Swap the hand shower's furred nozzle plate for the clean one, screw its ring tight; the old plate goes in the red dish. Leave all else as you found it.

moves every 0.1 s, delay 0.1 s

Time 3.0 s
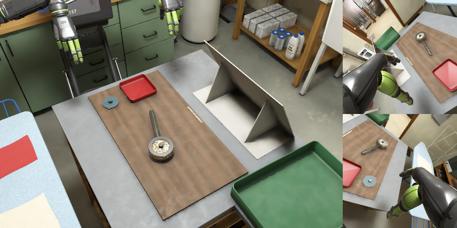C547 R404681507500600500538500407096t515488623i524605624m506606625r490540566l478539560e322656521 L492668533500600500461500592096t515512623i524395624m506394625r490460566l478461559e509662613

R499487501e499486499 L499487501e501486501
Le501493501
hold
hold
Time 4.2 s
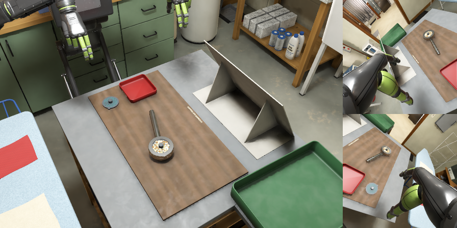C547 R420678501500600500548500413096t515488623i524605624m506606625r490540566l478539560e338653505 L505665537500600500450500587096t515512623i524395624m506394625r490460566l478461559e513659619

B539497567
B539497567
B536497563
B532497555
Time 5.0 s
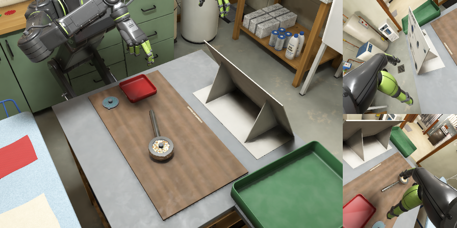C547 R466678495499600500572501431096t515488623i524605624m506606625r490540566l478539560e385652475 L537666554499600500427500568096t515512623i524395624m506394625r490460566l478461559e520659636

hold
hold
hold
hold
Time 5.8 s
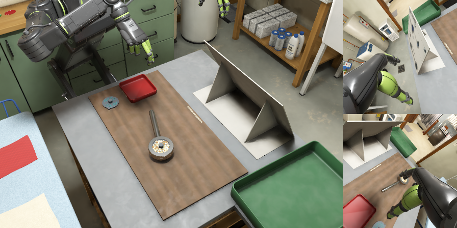C547 R466678495500600500572501430096t515488623i524605624m506606625r490540566l478539560e385653475 L536665554500600500427500569096t515512623i524395624m506394625r490460566l478461559e520659635

R500500502502500499500 L499499500
R502502505505501498500
R503504509509502497500e498502499
R504505514513502496500e498503499
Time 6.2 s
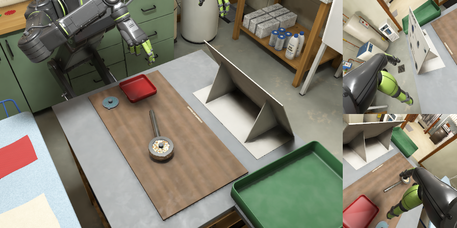C547 R467679498502600508571504430096t515488623i524605624m506606625r490540566l478539560e385653475 L537666554500600500427500569096t515512623i524395624m506394625r490460566l478461559e520659635

R506504518517503495500e499505499
R507504522522504495500e500507499
R508503526526506494500e497508498
R509500529530508494500e497508498
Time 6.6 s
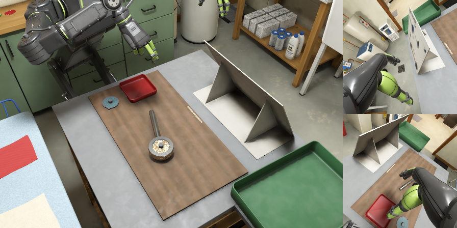C547 R471681509511592538567521429096t515488623i524605624m506606625r490540566l478539560e384656474 L537666554500600500427500569096t515512623i524395624m506394625r490460566l478461559e520659635

R510496532534510495500e497509498
R511489532539512496500e497511498
R511483530544514497500e496512498
R512476526548517499500e493514497
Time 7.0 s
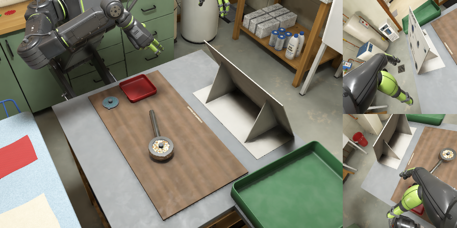C547 R478674526530547583555562445096t515488623i524605624m506606625r490540566l478539560e382660473 L537665554500600500427500569096t515512623i524395624m506394625r490460566l478461559e520659635

R513470519552519502500e495514498
R514464510555520504500e493513498
R515460498559521507500e492514498 Le500500500
R516458485563522510500e492516498
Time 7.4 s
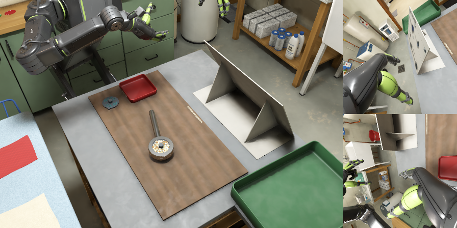C547 R485658529553485584540591491096t515488623i524605624m506606625r490540566l478539560e379666472 L537666554500600500427500569096t515512623i524395624m506394625r490460566l478461559e520659635

R517461470567522512500e493518499
R517467455569521514500e492515499
R516477443571520515500e491513499
R515488437571519514500
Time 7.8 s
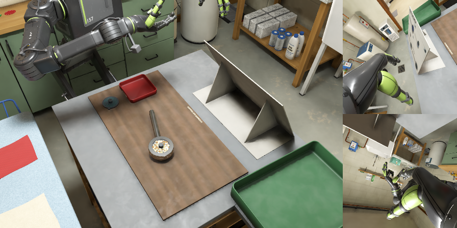C547 R494642508580443518531566569096t515488623i524605624m506606625r490540566l478539560e376672472 L537666554500600500427500569096t515512623i524395624m506394625r490460566l478461559e520659635

R512496435569519513500
R510505437566518511500
R507513442563518509500
R504518448559518507500
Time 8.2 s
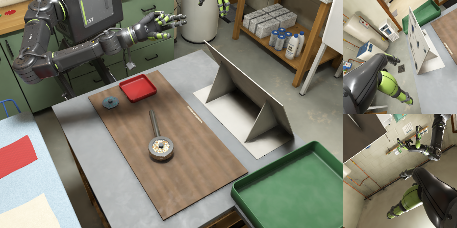C547 R500646478583478449549487586096t515488623i524605624m506606625r490540566l478539560e375674472 L536665554500600500427500569096t515512623i524395624m506394625r490460566l478461559e520659635

R500520456554519505500e503493500
R497520463549520504500e505488500
R494516470543521502500e507488500
R492515476538521502500e511487501
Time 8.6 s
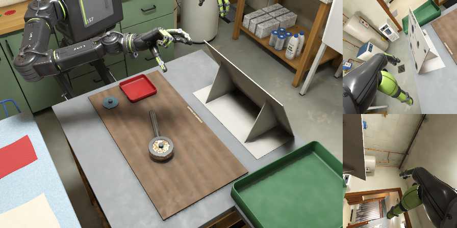C547 R499657460565531431570440538096t515488623i524605624m506606625r490540566l478539560e377670472 L537666554500600500427500569096t515512623i524395624m506394625r490460566l478461559e520659635

R490513481535521501500e510485502 Le500497500
R487513485532522500500e511485502
R485518488530522501500e509488502
R484518492528522502500e512485503
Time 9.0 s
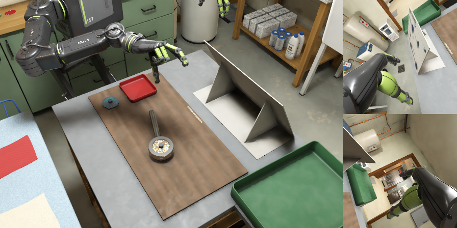C547 R493665452542567439574436481096t515488623i524605624m506606625r490540566l478539560e380664472 L537666554500600500427500569096t515512623i524395624m506394625r490460566l478461559e520658635

R483521495527522503500e511488503
R483523498527522504500e514490504
R484525502526521505500e514493504
R485526506524520505500e514495504
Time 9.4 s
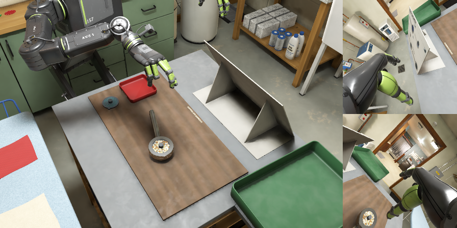C547 R485677452521590462563458435096t515488623i524605624m506606625r490540566l478539560e385660474 L537666554500600500427500569096t515512623i524395624m506394625r490460566l478461559e520658635

R487524508522518506500e514497504
R488521509519515506500e514498504
R490517511516512506500e513499504
R491513510513510505500e509500503
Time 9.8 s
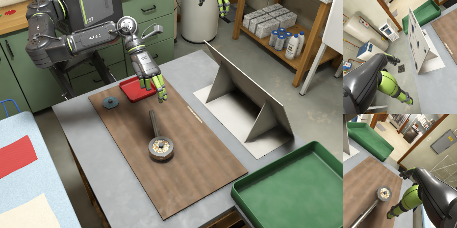C547 R480688457506599487547486413096t515488623i524605624m506606625r490540566l478539560e390659475 L537666554500600500427500569096t515512623i524395624m506394625r490460566l478461559e520658635

R492510509510508504500e507500502
R494508507508506504500
R496505505506504503500
R497502503
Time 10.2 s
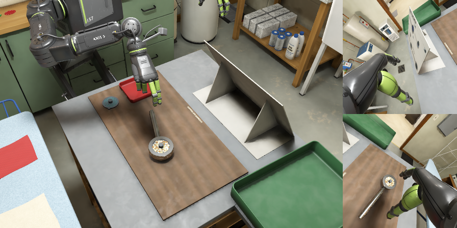C547 R477692461500600500539500408096t515488623i524605624m506606625r490540566l478539560e392660476 L537666554500600500427500569096t515512623i524395624m506394625r490460566l478461559e520658636

hold
hold
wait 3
R498498501
hold
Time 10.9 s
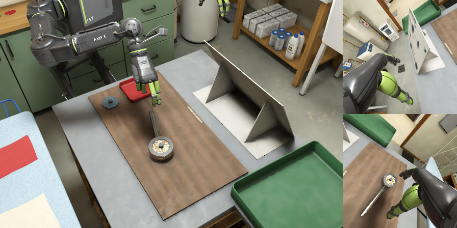C547 R477692461500600500539500408096t515488623i524605624m506606625r490540566l478539560e392660476 L537666554500600500427500569096t515512623i524395624m506394625r490460566l478461559e520658636

hold
R501506492500503500500
R504515482500506500500
R507524472500509500500
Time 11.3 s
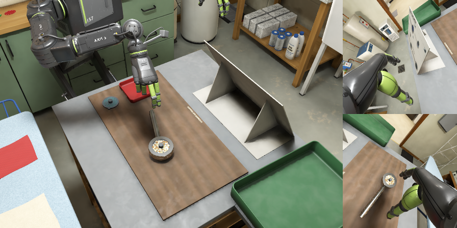C547 R478695457499600500534501406096t515488623i524605624m506606625r490540566l478539560e394661477 L536665554500600500427500569096t515512623i524395624m506394625r490460566l478461559e520658636

R510530465500511499500
R511534462500511499500
R510535463499511500500
R508534469499511500500
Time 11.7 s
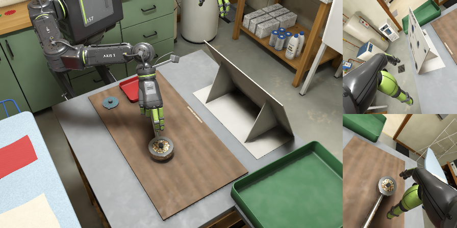C547 R483710441499600501518501402096t515488623i524605624m506606625r490540566l478539560e403668480 L537666554500600500427500569096t515512623i524395624m506394625r490460566l478461559e520658636

R506533476499510499500
R504527485499508499500
R501520493499505499500
R499510498
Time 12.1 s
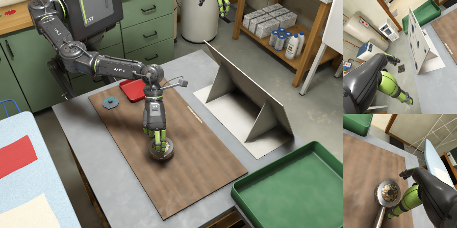C547 R486722433500600501506501400096t515488623i524605624m506606625r490540566l478539560e411673486 L537666554500600500427500569096t515512623i524395624m506394625r490460566l478461559e520658636

R498502500499501500500
hold
R499499501
R499500500
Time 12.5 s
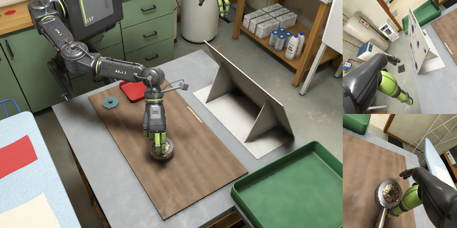C547 R485723433500600500506500400096t515488623i524605624m506606625r490540566l478539560e411674486 L537665554500600500427500569096t515512623i524395624m506394625r490460566l478461559e520658636

R500508500500499499500
R501516499500497499500
R500520499
R499519500500498500500
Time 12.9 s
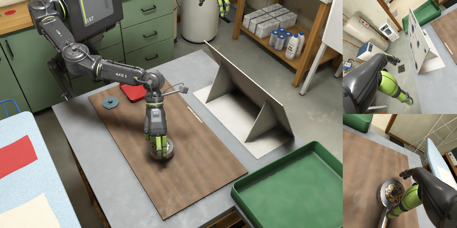C547 R486729433500600500508500400096t515488623i524605624m506606625r490540566l478539560e412677487 L537666554500600500427500569096t515512623i524395624m506394625r490460566l478461559e520658636

R498514501
R498508501
hold
R498500500
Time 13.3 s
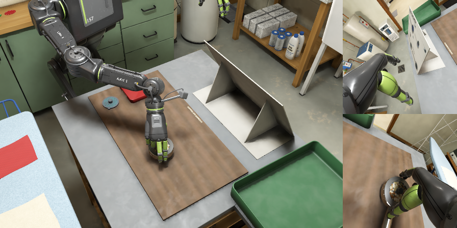C547 R486734433500600500509500400096t515488623i524605624m506606625r490540566l478539560e412679487 L537666554500600500427500569096t515512623i524395624m506394625r490460566l478461559e520658636

hold
hold
Rt500505501i500493501m500494500 L489501497499500501500t500495501i500507501m500506500
Rt500512501i500492501m500488500 L477503493498499502500t500488501i500515501m500512500
Rt500508501i500493501m500488500 L465506488496499503500t500488501i500514501m500512500
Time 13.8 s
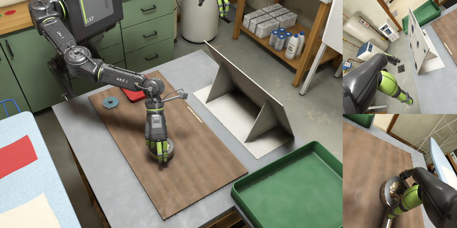C547 R486734433500600500509500400092t515493624i524599625m506601625r490540566l478539560e412679487 L532667553498600498427500568092t515507624i524402626m506399625r490460566l478461559e520658635

Rt500506500i500495500m500495500 L456508485495499503500t500487500i500511500m500512500
Rt500508501m500497500l501500499 L452509484495499504500t500488500i500511500m500512500
Rt500525502i499489502m500489500r500501498l501500497 L451509484495499505500t500487500i500511500m500512500
Rt501541499i499482502m500481499r500500497 L452512483494498505500t500487500i500511500m500512500
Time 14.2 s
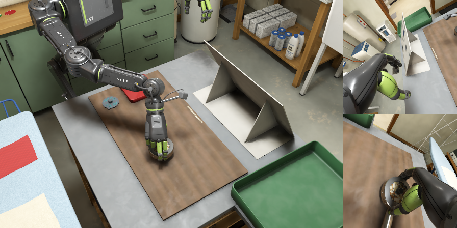C547 R486734433500600500509500400087t515496624i524597625m506598625r490540566l479539560e412679487 L515670546493599491426501567064t515493624i524415626m506413625r490460566l478461559e520660629

R498499501e503496500 L455515480494498505500t500495500i500501500m500502500r500500499
R497499502500502500500t502540498i499480501m500480499r500500497l501500497e502496500 L459520477495499505500t501483498i499507499m500508499r500500497l501499498
R495499506500505500500t502542496i498479501m500478498r500500497 L463525475495499505500t500499500i500502500m500502500r501500500l501500500
R493499512499508500500t502543496i498478501m500477498 L469530473495499505500t501486498i499511499m500510498r500500499l501500499
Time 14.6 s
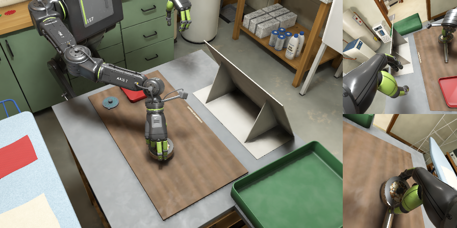C547 R485734434500600500506500400084t515498625i524596626m506598625r490540562l479539556e412678487 L494680535486597482424501565039t516478624i523425625m506423625r490460565l479461558e520665618

R491499517499511500500r500500497l500500498 L476534472495499505500t499505501i500499500m500501500r500500502l500500501
R491499519500513500500 L485538472494499504500r500500501l500500501
R491499519500513500500r500501497l500500498 L494540472494498504500r500500501e496527490
R491498519500513500500 L502542472494498505500e495528494
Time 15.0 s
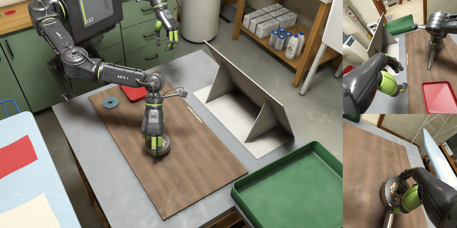C547 R482734440500600500490500401084t514499625i524597626m506598625r490540559l479539554e410679485 L487694523480595475423501564041t515481624i523425625m506425625r490460566l479461559e518676610

R491498519500513500500t504543496m499476498r500501498l500501498 L506542472494499505500e495530498
R491499519500513500500 L510542474494499505500e494529499
R491498519500513500500 L513542475494498504500
R491498519500513500500t504544496i498477501r500501499l500501499 L513539477495498504500
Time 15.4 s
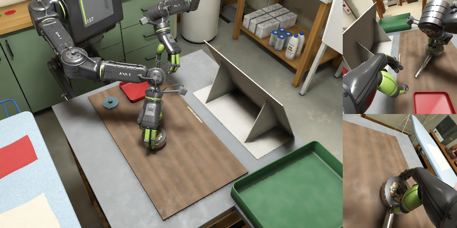C547 R478734448501600500470500404084t515498625i524597626m506598625r490541557l478540552e409679485 L490713510474591467421500562044t515483625i523424625m506424625r490460566l479461560e515689609

R491498519500513501500 L511533479495499503500
R491499518500513501500 L509525485496499502500
R491499518500513500500t502544496r499502499l500501500 L506517491497499502500
R490498519500513500500 L504507496
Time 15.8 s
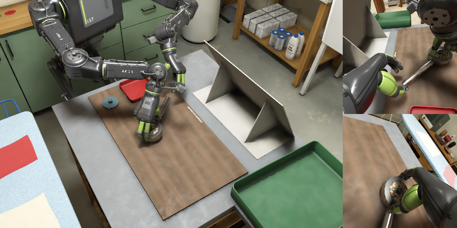C547 R475734455501600500452500412084t516498625i524596626m506597625r490542556l478541551e410681486 L494727501470587461421500561044t515483625i523424625m506424625r490460566l479461560e512696608

R490498519500513501500 L502501499
R491498518500513501500e505499504
R491499517500513500500e505494502
R493499513500510500500e503493501
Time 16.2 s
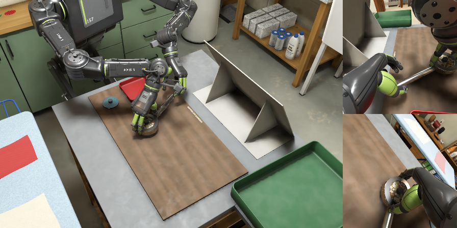C547 R471734463501600500435501424084t516498625i524596626m505597625r490543556l478542551e411681487 L495728501470587460420500561044t515483625i523424625m506424625r490460566l479461560e512697608

R495498508500506500500e503496501
R498498505
hold
hold
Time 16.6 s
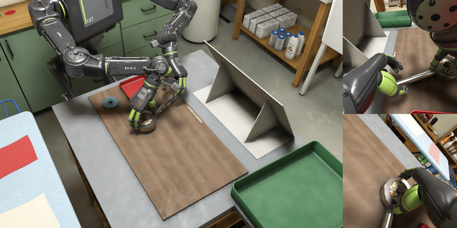C547 R469734466501600500430501429084t516498625i524596626m505597625r490543556l478542551e411680487 L495728501470587460420500560044t515483625i523424625m506424625r490460566l479461560e512697608

hold
hold
Rt501544496m501477498
L499498501
L498497501
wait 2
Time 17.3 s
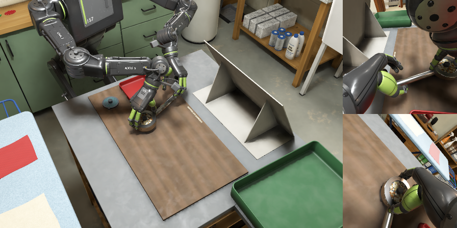C547 R469734466501600500430501429084t516498625i524596626m506597625r490543556l478542551e411680487 L495728501470587460420500560044t515483625i523424625m506424625r490460566l479461560e512697608

L499499501
hold
L500504501
L500513502
L500519502
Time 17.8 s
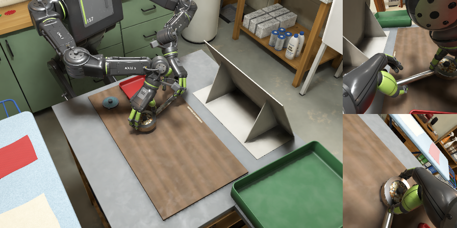C547 R469734466501600500430501429084t516498625i524596626m506597625r490543556l478542551e411680487 L495731501470587460420500560044t515483625i523424625m506424625r490460566l479461560e511698609

L500521501e497508501
L499518500
Rt500544496 L499512501
L499506501
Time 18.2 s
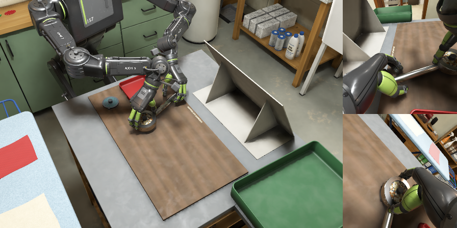C547 R469734466501600500430501429084t516498625i524596626m506597625r490543556l478542551e411680487 L495739501469587460420500561044t515483625i523424625m506424625r490460566l479461560e510701609

hold
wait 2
Lt500486499i500511500m500511500
Lt500486499
Lt500487500i500512500m500511500
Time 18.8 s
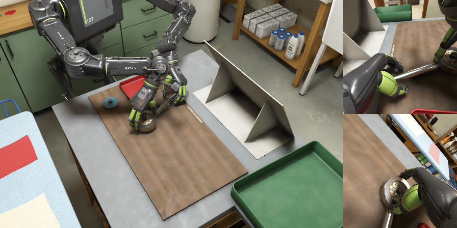C547 R469734466501600500429501429084t516498625i524596626m506597625r490543556l478542551e411680487 L495739501470587460420500560027t515473624i523431625m506432625r490460566l479461560e510702609

Lt501499500i500501500m501500500
Lt502488496i499505498m500506497r500500498l500500498
R499498501 Lt503473489i499512496m500512494r500500497
Lt504465483i498517494m499517492l501500497
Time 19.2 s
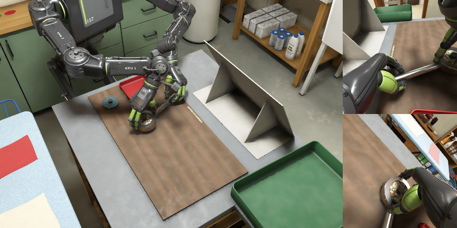C547 R469734466501600500430501429084t515498625i524596626m506597625r490543556l478542551e411680487 L495739501470587460420500560018t515468623i523436625m506434624r490460565l479461558e510702609

Li498516494r500500497l501499497
Lt504466484i497518494m499519492r500500497
Lt504467484l501500498
Re501493500 Lr500500497l500500498
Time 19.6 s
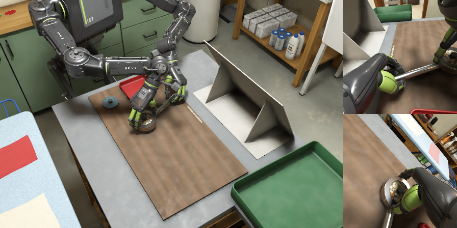C547 R469734466501600500429501429084t515498625i524596626m506597625r490543556l478542551e411680487 L495739501470586460420500560016t515467623i523437625m507435625r490460561l479460555e510702609

R499498501500498500500 Ll500500498
R500497501499486500500e494486494
R499498501499466500500e481482485 Lt504467484i499517494r500499497l500499498
R498498501500453501500
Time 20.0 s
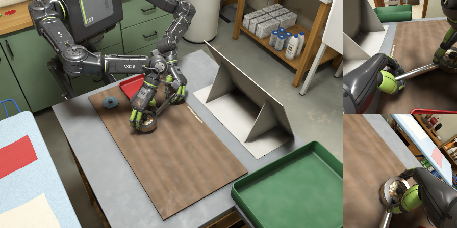C547 R470734466501600499448500414084t520498625i523597626m506597625r490543556l478542551e407674483 L495739501470586460420500560016t516468623i523438625m507436625r490460559l479460553e510702610

R498499501500448501500t494544495 Lt503468485i499515494m499516493l500499498
R498499501500447500500 Lt502471487i498513495m499514494r499499499
R498498501500447500500 Lt501479492i498509497m499511496r499499499l500499499
R499498500500448500500 Lt501480493i498508497m499510496
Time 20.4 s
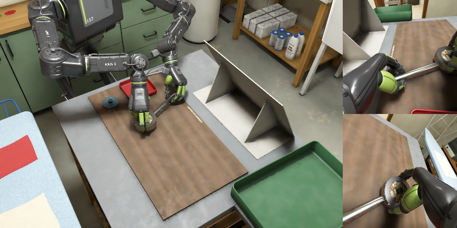C547 R469734467500600500524500403084t514498625i524596626m506597625r490543556l478542551e389671475 L495739501470586460420500560016t516468624i524437625m507435625r490459557l478459551e510702610

R499499500500448500500t501543496i498479501e458496490 Lr500498499
R499499500500450500500 Lt501480493
R499499500500454500500
R499499500501458500500 Lt501477491i499510497m499512495
